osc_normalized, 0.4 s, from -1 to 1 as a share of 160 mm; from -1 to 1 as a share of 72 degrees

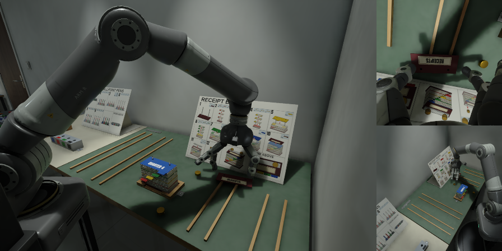R 315 -546 52, -10 8 -99, 29 96 5, 108, tips 0 -67 176, 30 125 157, 0 64 178, -30 119 162. Base. Camera -286 -435 449, 93 7 -35, 7 -100 -3

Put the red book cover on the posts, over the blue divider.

[-0.012, -0.043, -0.089, -0.028, -0.006, -0.007, -0.41, 0.000, 0.000, 0.000, 0.000, 0.000, 0.000, 0.000, 0.000, 0.000, 0.000, -0.014, 0.012, 0.000, 0.000, 0.000]
